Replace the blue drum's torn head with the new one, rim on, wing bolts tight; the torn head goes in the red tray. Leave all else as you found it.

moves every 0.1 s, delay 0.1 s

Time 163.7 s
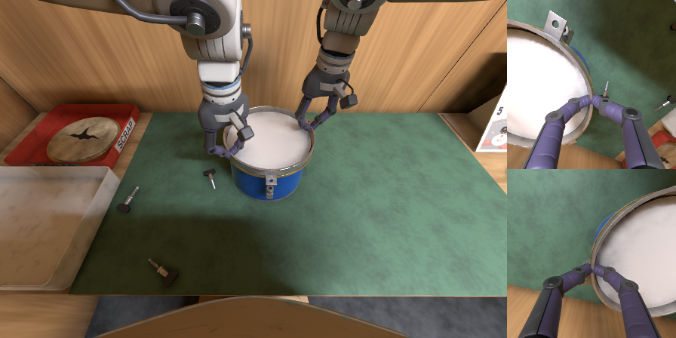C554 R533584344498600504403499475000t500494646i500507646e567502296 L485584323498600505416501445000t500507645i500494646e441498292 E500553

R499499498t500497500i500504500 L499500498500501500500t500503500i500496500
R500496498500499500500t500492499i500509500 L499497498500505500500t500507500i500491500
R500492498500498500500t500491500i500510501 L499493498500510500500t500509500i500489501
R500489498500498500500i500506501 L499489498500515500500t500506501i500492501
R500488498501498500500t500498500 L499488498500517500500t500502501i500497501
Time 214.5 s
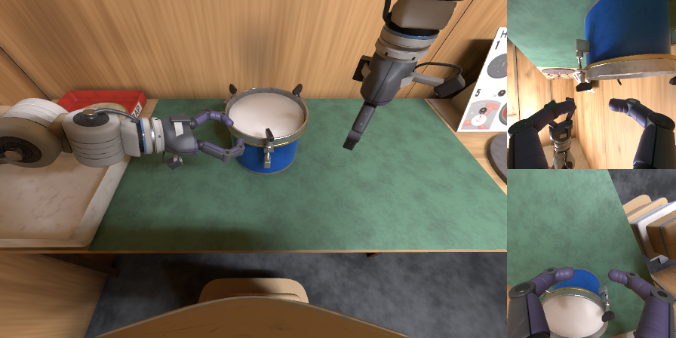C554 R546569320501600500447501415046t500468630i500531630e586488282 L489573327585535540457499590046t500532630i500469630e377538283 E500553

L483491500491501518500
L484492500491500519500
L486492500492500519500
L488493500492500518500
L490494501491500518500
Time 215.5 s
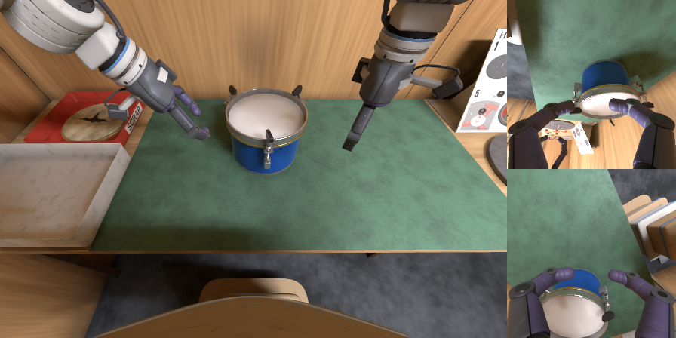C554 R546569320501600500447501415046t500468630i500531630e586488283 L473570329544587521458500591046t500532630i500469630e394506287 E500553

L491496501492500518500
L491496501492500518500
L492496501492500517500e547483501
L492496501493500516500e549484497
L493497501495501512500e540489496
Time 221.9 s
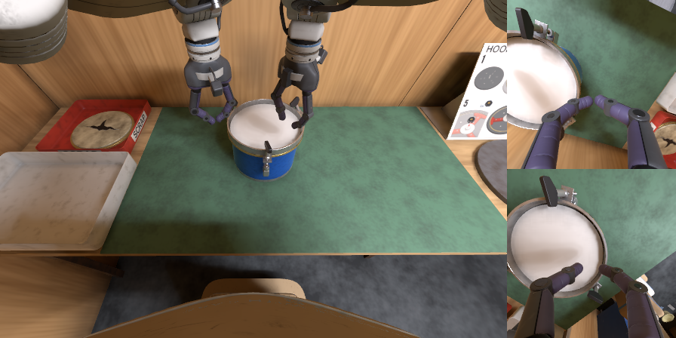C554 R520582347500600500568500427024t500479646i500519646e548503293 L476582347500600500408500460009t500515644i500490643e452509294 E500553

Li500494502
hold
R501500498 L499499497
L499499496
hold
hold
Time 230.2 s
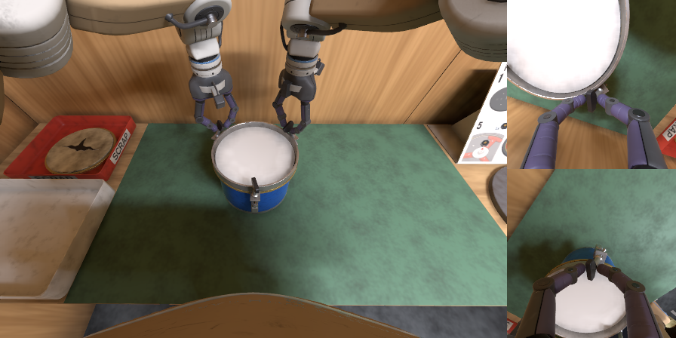C554 R522590350500600500567500426016t500483646i500515647e547509296 L476589351504600504409505460016t500517646i500484647e448513297 E500553

Rt500504500i500495500 L500499497t500496500i500505500
Rt500499500i500498499 Lt500501500i500503500
Rt500502499i500495498 Lt500497499i500505498
hold
Rt500504499i500495498 Lt500495499i500505498
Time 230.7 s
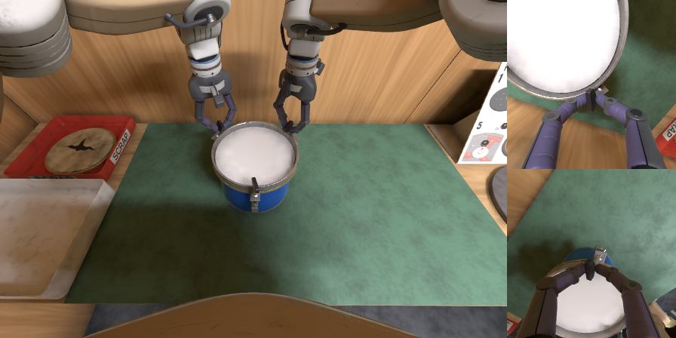C554 R522590350500600500567500426011t500485646i500512647e547509296 L476589351503600504409505460009t500515646i500489647e448513297 E500553

hold
hold
hold
hold
R501498498
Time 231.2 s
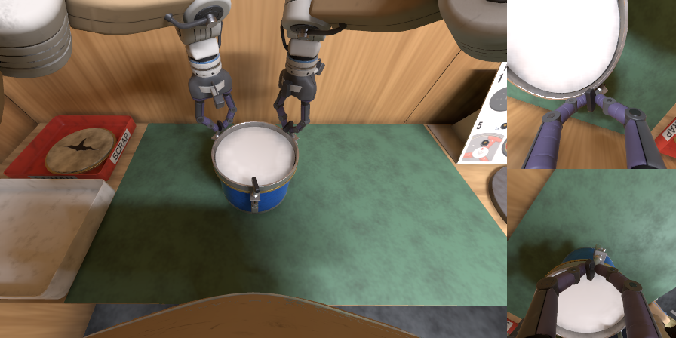C554 R522590350500600500567500426009t500487646i500512646e547509296 L476589351503600504409505460008t500513646i500489647e448513297 E500553

R503496497 L497496497
R506494496 L495494495
R508493495 L493493494499500501500
R510493495e508499502 L492495494498499502500
R509495496t500502499e507503503 L494496494498499502500
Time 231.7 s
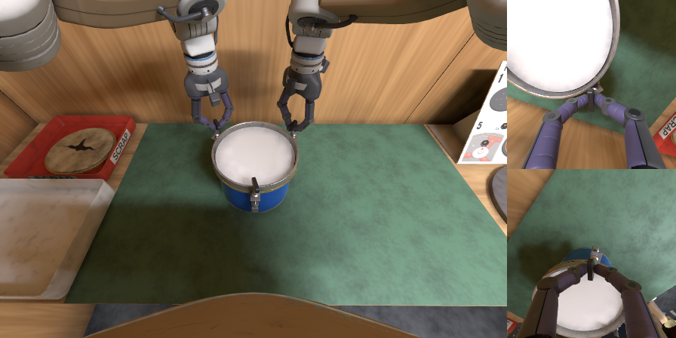C554 R524588349500600500567500426006t500488646i500510646e550507295 L474587349502600503408503460006t500512646i500490646e446511297 E500553

R507498496e504504503 L495498495498500502500
hold
hold
R499500498 L500500497
R499501498 L500501498
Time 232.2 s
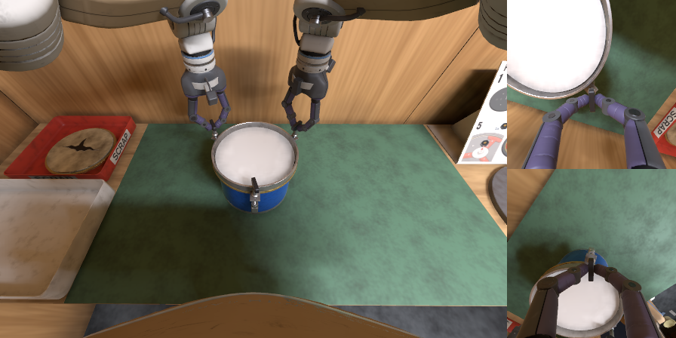C554 R526587349500600500567500426006t500488645i500510646e553507296 L472587349500600500409501460005t500512646i500490646e448511297 E500553

R499503498 L500503498
R500504498 L500504498
hold
R500500498i500496499 Lt500497499i500504499
L499500497
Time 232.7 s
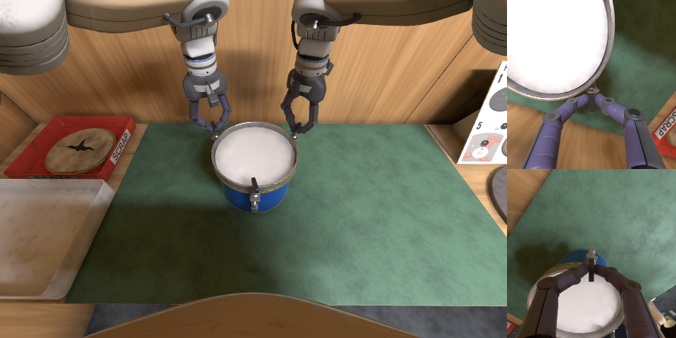C554 R526589349500600500567500426005t500488645i500510646e552508297 L473589349500600500409500459005t500511646i500490647e448512297 E500553

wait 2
R500500498500502500500t500504499i500493497 L499500497500502500500t500494497i500510496
R499500499500505500500t500513494i500479489 L499500496500504500500t500482491i500526486
R499499499500509500500t500525485i500463475 L499499496500508500500t500482491i500527485
R500499498501515500500t500535474i500451456 L499499497500515500500t500482491i500528484
R500499498501529500500i500451455 L499499497500531500500t500482490i500529483
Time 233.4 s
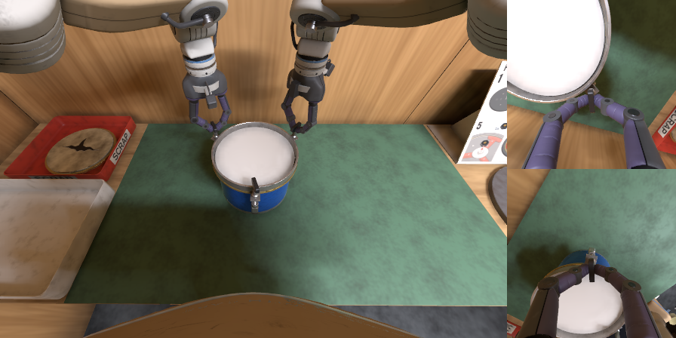C554 R526589349500600500562500421002t500491644i500509645e552509297 L473589348500600500406500465002t500510645i500491646e447511297 E500553

R500499498500543500500i500452456 L500499497500547500500t500481490
R500498498500550500500t500530480i500456464 L499499497500554500500t500480489i500530482
R500498497500552500500t500527483i500458468 L499499497500555500500i500531481e503499499
R500499497500551500500t500531479i500455462e495507501 L500499498500555500500t500479488i500532480e504504500
R501499497500551500500t500534475i500452456e497502500 L500499498500555500500t500478487i500533479e504504500
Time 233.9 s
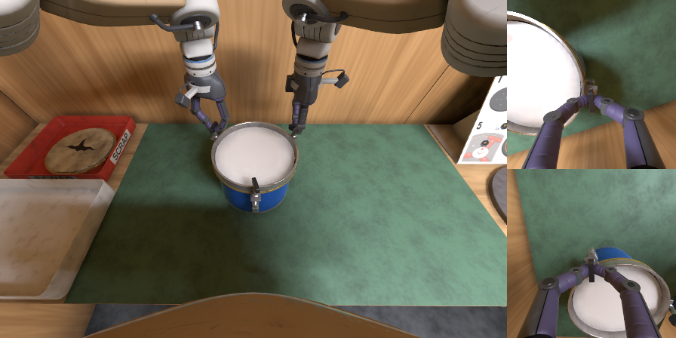C554 R526589349500600500491500400001t500491644i500508645e550513298 L473589348500600500410501544002t500510645i500491646e446508296 E500553

R501498497500551500500e497500499 L500499498501555500500t500477487i500534478e503503501
R501499497500551500500e497501500 L500499498501555500500t500477486i500535477
R501499497500551500500e496502500 L500499498500554500500t500476486i500536476e504504501
R501498497500552500500e496503500 L500499498500556501500t500475485i500537475e505507502
R501498498500551500500e496503500 L500499498500555500500e504506501
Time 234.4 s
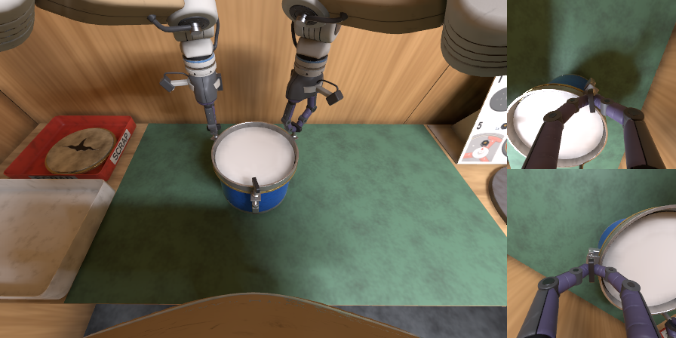C554 R526589349500600500414500450001t500491644i500508645e551512298 L473589348501600500491501600002t500509645i500491646e447508296 E500553

R501499498501551499500e496503500 L500499498500555500500t500474484i500538473e503503500
R501498497500552499500e496503500 L500499498500556500500i500539472e503503500
R501498497500552500500e496504500 L500499498500555500500t500473483i500540471e502503501
R501499498500552500500e497504501 L500499498500556500500t500472482i500541469e502504501
R501498497500552500500e497503500 L500499498501556500500e502505502
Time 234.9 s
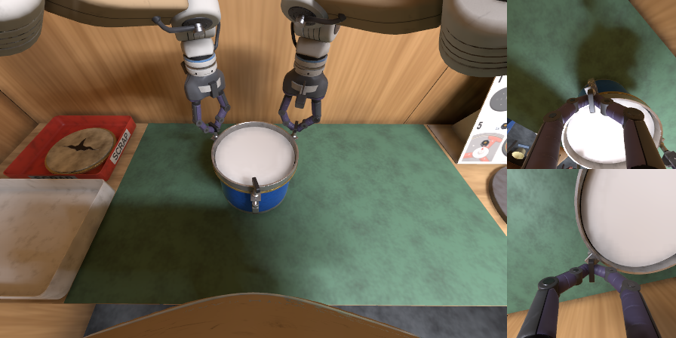C554 R526589349500600499409501540001t500491644i500508645e550513298 L473589348500600499580501560001t500509645i500491646e448508295 E500553

R501498497500551500500e498502500 L500499498501555500500t500471481i500542467
R501499498500552500500e498503501 L500499498500556500500i500543466e502502500
R501498498500551500500 L500499498500554500500t500470480i500544465
R501498497500551500500e496506501 L500499498500555500500
R501499497500552500500 L499499498500556500500t500469479i500545463
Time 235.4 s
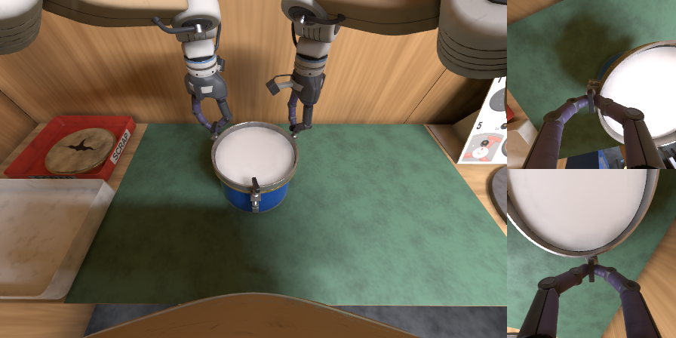C554 R526589349500600499480501598001t500491644i500508645e549514298 L473589348500600500593500463001t500509644i500491646e447507295 E500553

R501499497500550500500e496506501 L499498498500553500500t500469478i500546462
R500498497500537499500 L499499498500539500500t500468478i500547461
R501498497500524499500 L500499498500526500500t500467477i500547459
R501498497500512500500 L500498498499514499500
R501499496501506500500 L500498498499506499500t500466476i500548457
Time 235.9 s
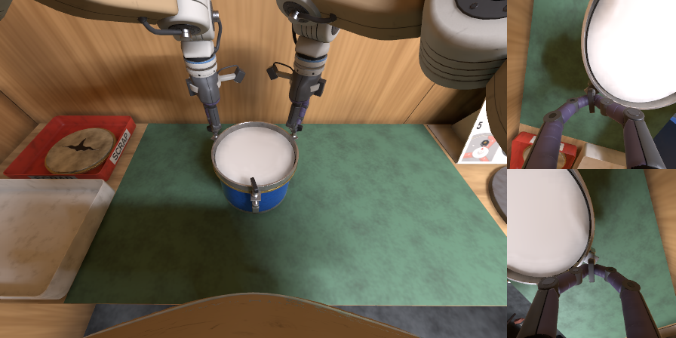C554 R526589349500600499553501585001t500491644i500508645e547516298 L473589348499600501537501407001t500509644i500491646e447504293 E500553

Lt500466475i500549456
Lt500465474i500549454
R501498496t500532478i500453459
Rt500527483i500458468
Rt500522487i500464475
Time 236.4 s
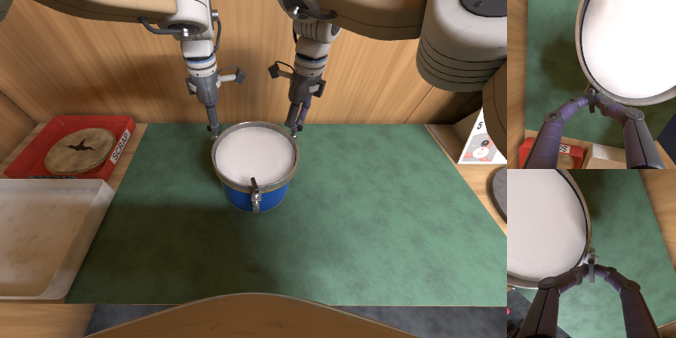C554 R526589349500600500557500582001t500491644i500508645e548516298 L473589348500600500532500405001t500509644i500491646e447504293 E500553

Rt500515492i500474485 Lt500472482i500542468
Rt500506498i500490496 L500498498500496500500t500490495i500517492
R501497496500499501500t500499500i500501500 L500496498500491500500t500501500i500499500
R501493496500495501500t500498500i500503500 L500487498500487500500t500503500i500497500
R501490496500490500500t500496499i500504499 L500479498500481500500t500504500i500496500
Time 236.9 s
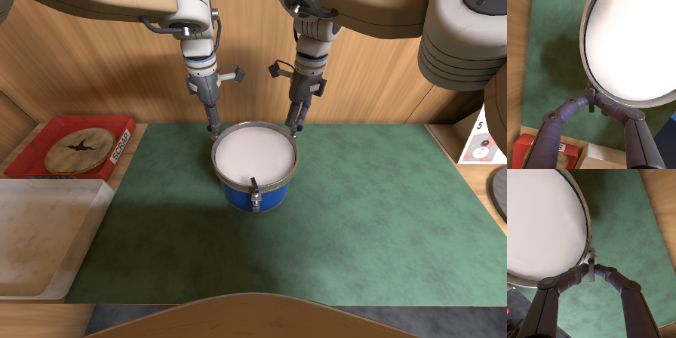C554 R526588349499600500556500583006t500489645i500511646e548516298 L473588348500600500540500408005t500511645i500489647e447504293 E500553

R501487496500485500500t500492500i500508500e494491495 L499484498500467500500
R501487497500483500500t500492501e496491495 L499494498500453500500i500497500
R501487497500482500500e495491495 L500499499500447500500t500502501i500497500
R500488497500480500500t500498501i500503501 L500499498500447501500t500502501e511518506
R500492497500468500500 L500499498500446501500t500502501
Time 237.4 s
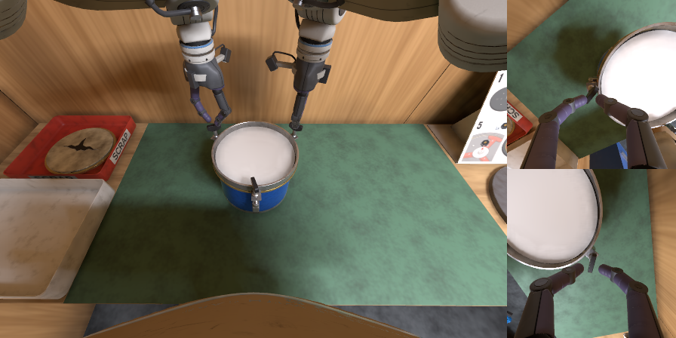C554 R526582349500600500530500595022t500480645i500519646e547511296 L473583349500600500591500459013t500515645i500485646e448505294 E500553

R501497497500455500500 L500500497500446500500i500499500
R502499498500449500500 L499500497500447500500t500501500e505508502
R501499498500449500500 L499500497500447500500e504502500
R500499498500448500500 L499499497500447500500e503502500
R500499498500447501500 L499499497500446500500e504502500
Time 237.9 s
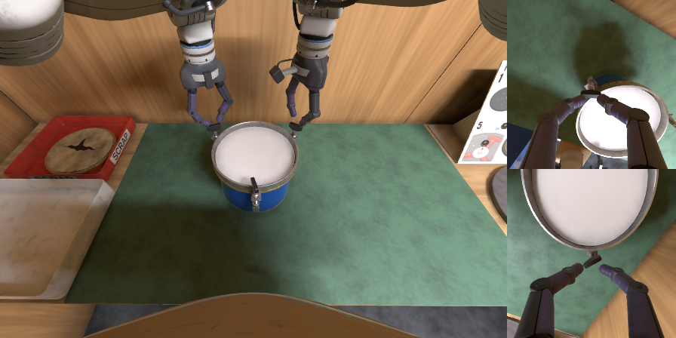C554 R526581349501600499448501585024t500480646i500520646e549505294 L473583348500600499584500555016t500517646i500484646e450510295 E500553

R500498498500448501500e501500500 L499499497500446500500e503503501
R501498498500448500500 L499499498500446500500e501503501
R500499498500449500500e498505502 L499499498500447500500e502502500
R499499496500450500500e499505502 L499499497500446500500e502503500
R494499488500462500500e502500501 L499499497500446500500e502504500
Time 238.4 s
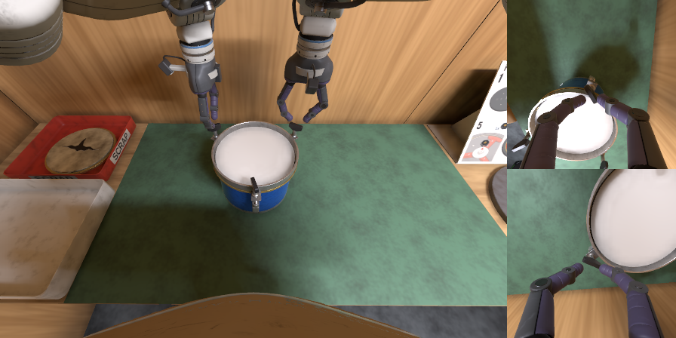C554 R526581349500600500400500505024t500480646i500520646e550502293 L473583349500600499499501600017t500517646i500484646e450509295 E500553

R488499477500474500500e504495499 L499499497500446500500e502503501
R483499469500481500500 L500499497500446500500e502501500
R480499465500482500500 L500499497500446500500e502502500
R477500461500482500500 L499499497500447500500e502504501
R475500458500483500500 L499499497500447500500e503504501
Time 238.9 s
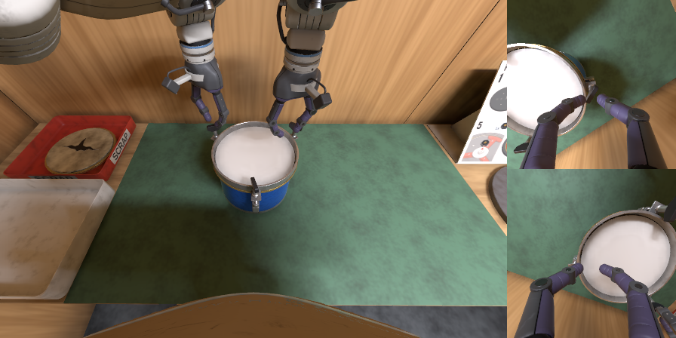C554 R518581335500600501408501460024t500480646i500520646e554498291 L473583349500600500415500553017t500517646i500484646e450509295 E500553

R475499456499483500500 L499500497500446500500e502503501
R475499457499482500500 L500499498501447500500e502502500
R476499459499482500500 L500499498501446500500e503502500
R479500464499482500500 L499499498500446500500e502502500
R482499469499482500500 L499499498500447500500e501504501
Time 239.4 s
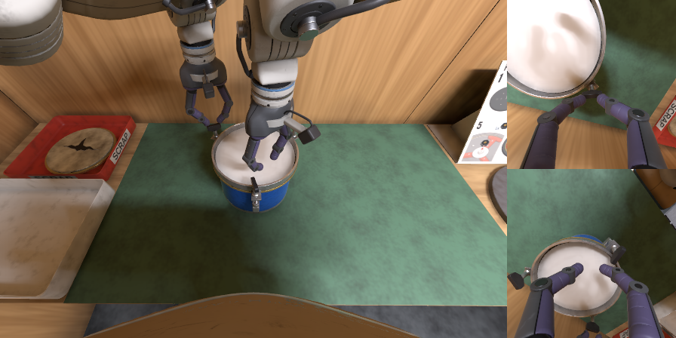C554 R504581313501600501427501432024t500480646i500520646e552492287 L473583349500600500410500457017t500517646i500484646e450509296 E500553

R485500474499480500500 L500499498500447500500e502502500
R491499484499468500500 L500499498500446500500e502502500
R498499494500456500500 L500499498501447500500
R500499498500449501500 L500499498501445500500e503507502
R501498499499449501500 L500499497500449499500e503504501
